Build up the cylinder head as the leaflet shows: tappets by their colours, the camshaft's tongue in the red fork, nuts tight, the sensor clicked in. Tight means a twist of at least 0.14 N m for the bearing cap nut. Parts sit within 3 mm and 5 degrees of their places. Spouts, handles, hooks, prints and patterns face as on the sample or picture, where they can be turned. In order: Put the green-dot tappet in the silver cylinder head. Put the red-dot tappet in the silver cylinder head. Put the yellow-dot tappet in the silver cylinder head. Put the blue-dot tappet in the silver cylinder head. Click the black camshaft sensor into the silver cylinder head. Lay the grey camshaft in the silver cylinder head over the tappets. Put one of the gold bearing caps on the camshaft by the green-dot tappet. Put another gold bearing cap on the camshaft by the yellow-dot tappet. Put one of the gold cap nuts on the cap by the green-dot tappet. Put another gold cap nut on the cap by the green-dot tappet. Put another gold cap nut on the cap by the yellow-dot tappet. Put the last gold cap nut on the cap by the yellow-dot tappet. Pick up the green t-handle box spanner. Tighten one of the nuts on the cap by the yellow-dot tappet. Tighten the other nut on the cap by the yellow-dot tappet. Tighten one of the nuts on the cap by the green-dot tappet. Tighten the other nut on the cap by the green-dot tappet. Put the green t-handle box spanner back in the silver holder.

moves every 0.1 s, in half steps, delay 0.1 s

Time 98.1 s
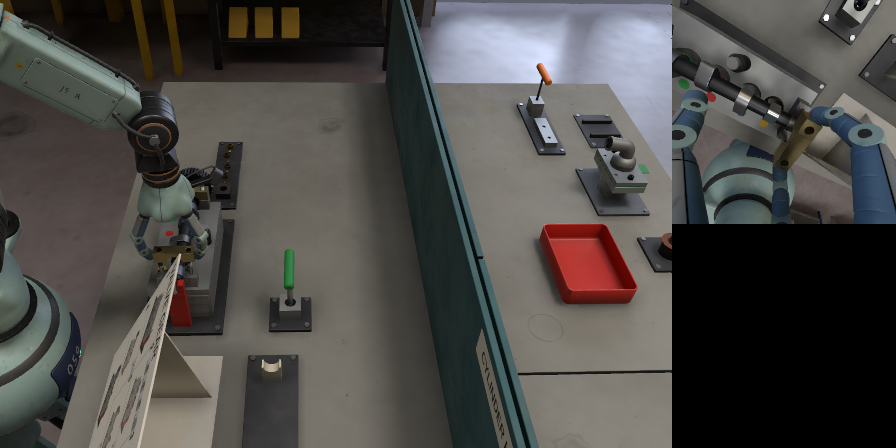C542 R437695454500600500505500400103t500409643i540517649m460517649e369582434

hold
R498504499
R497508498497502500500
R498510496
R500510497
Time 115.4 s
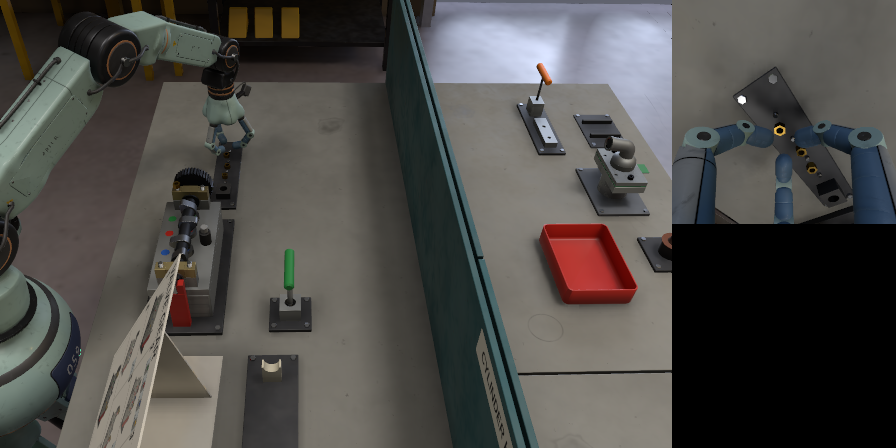C542 R442729571500600499550499414025t500480632i517510632m482510632e406630502

R494520501502490501500
R496526502503490500500
R496526502
R497524500500498500500
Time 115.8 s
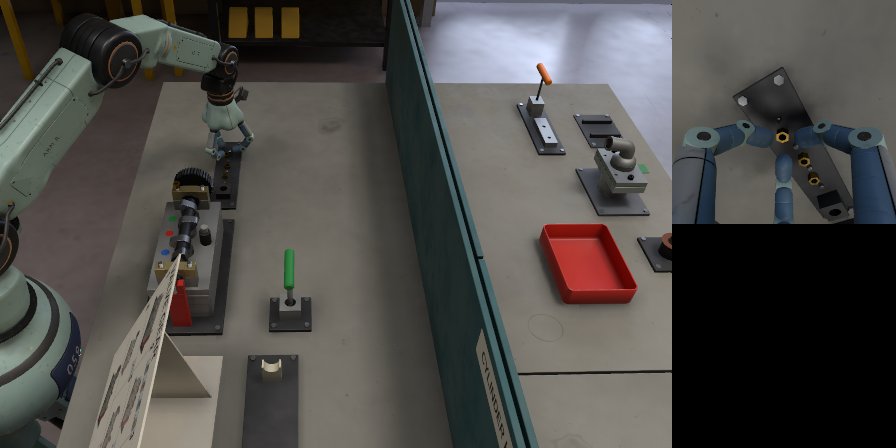C542 R442733571500600501556501417025t500480632i517510632m482510632e407631502

R500518500
R500510500
R500502500
hold
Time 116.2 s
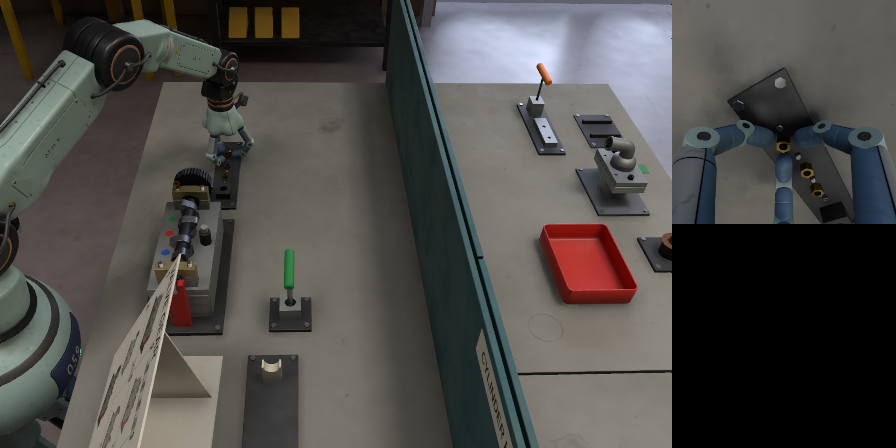C542 R441736571500600500556500417024t500480632i517510632m483510632e407632503

hold
hold
R500502500
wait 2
Rt500505500i496498500m504498500
R500502500
hold
Rt500504501i496498501m504498501
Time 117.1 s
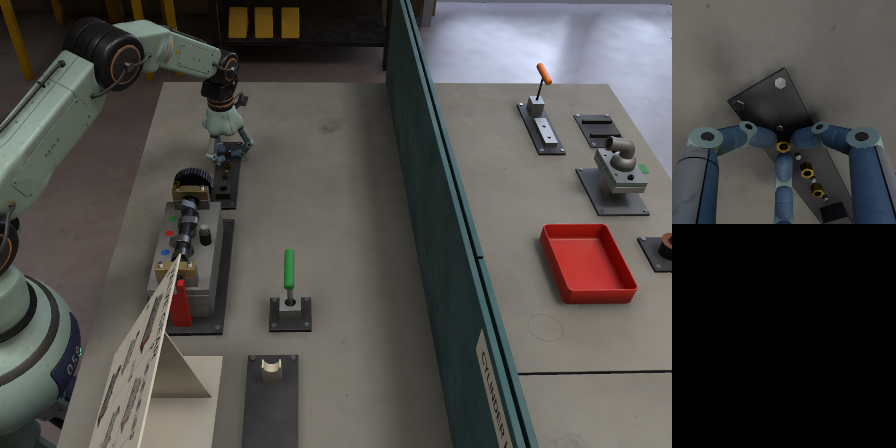C542 R441736572500600500556500417018t500483632i515509632m485509632e407633504

Ri496498501m504498501
R500504500t500504500i496498500
R500504500t500500499i499499499m501499499
Rt500502498i497497497m503498497
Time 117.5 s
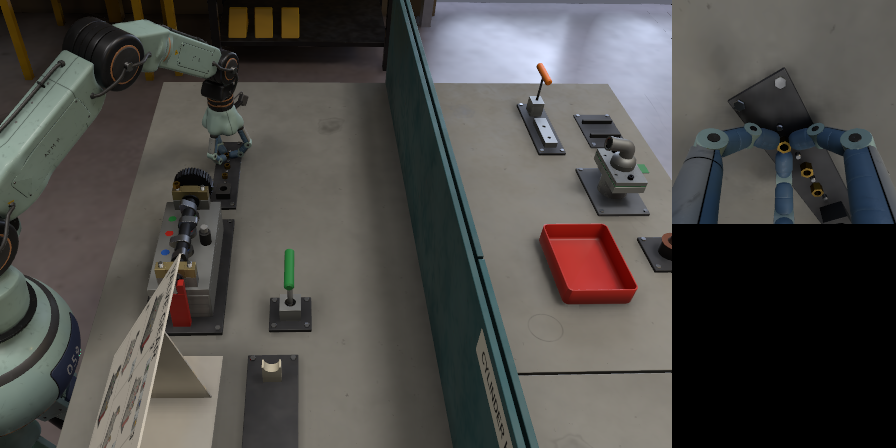C542 R441736572500600500556500417012t500486633i512507633m488507633e407632503

Ri496497496m504498496
R500502500t500503498i496497497m504498497
hold
Ri497498499m503499499
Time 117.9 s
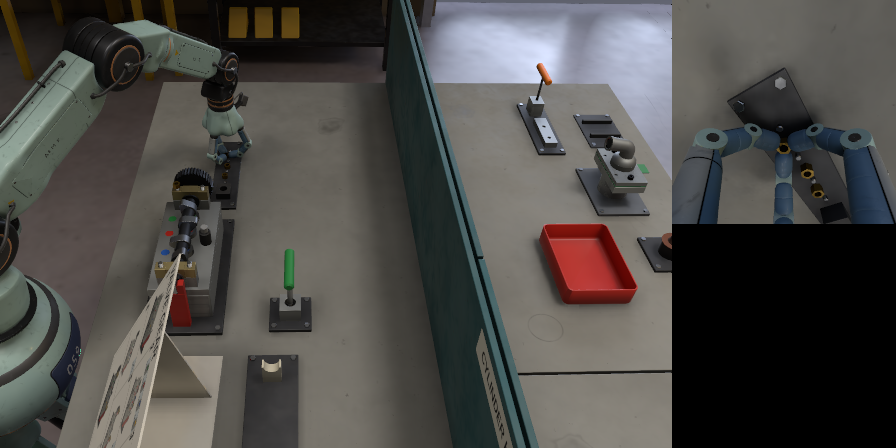C542 R441737572500600500556500417010t500487632i511507631m489506631e407633504

hold
R500498500
R500486500
R501472498500498500500
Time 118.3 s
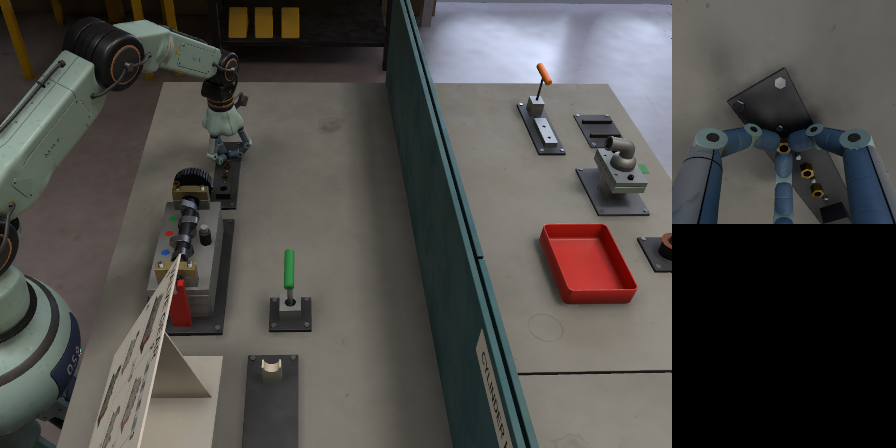C542 R441736572500600500556500417010t500487632i511507632m489506632e407632503

R500458493
R499448484500496500500
R499438467500490500500
R498432449499486502500
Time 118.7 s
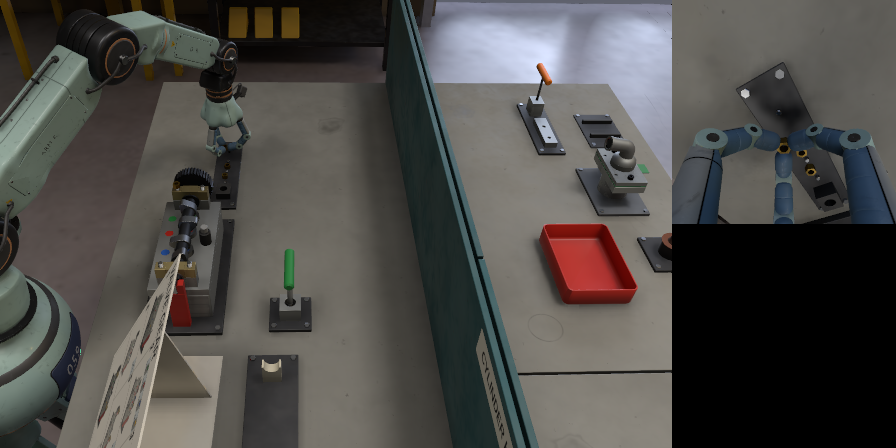C542 R441728570500600501557501418010t500487632i511507632m489506632e406627500

R498430429499482502500
R497432413500478500500
R496436405500476500500
R497444403497474500500
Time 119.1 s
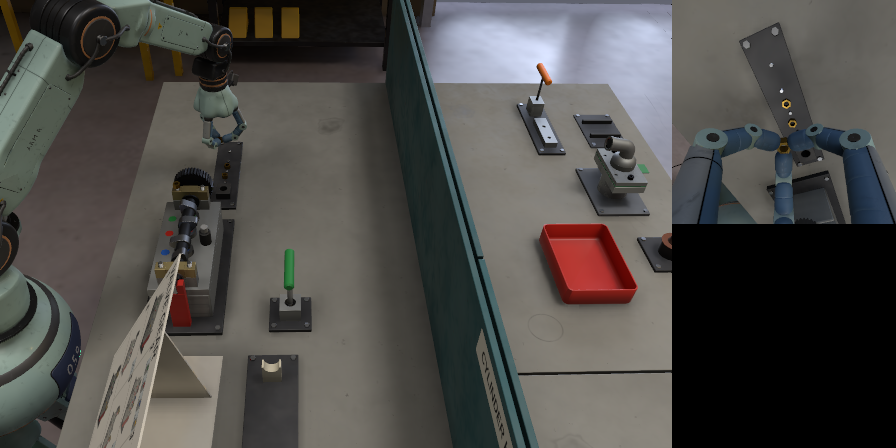C542 R441713555500600501568501427010t500487632i511507632m489506632e403611487

R497450400497474500500
R498454396497472500500
R497460393497472500500
R498468392499472502500
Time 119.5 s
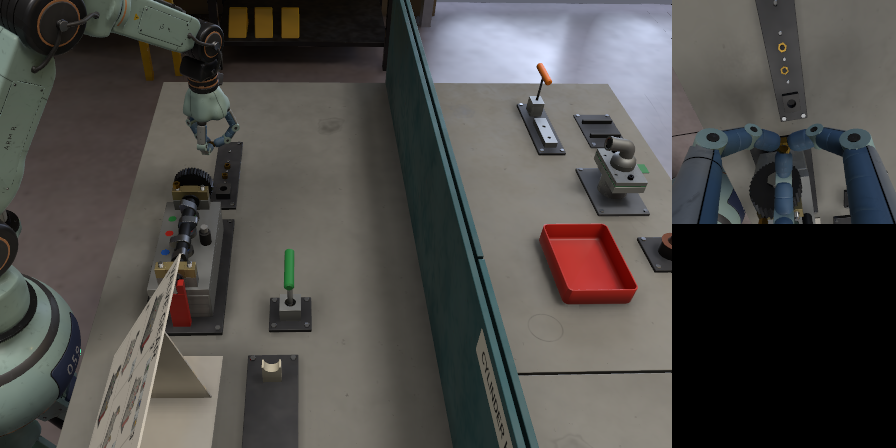C542 R440702533500600501581500441010t500487632i511507632m489506632e398597470

R499476397499474502500
R498486409497476500500
R499500424498480499500
R499512442498484499500
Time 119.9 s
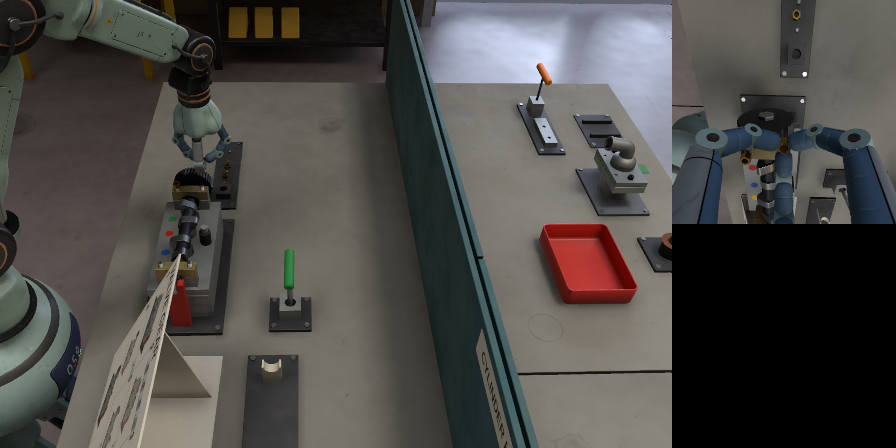C542 R440696511500600501591500459010t500487632i511507632m489506632e391590455

R499520464497490500500
R501522486
R501516496
hold
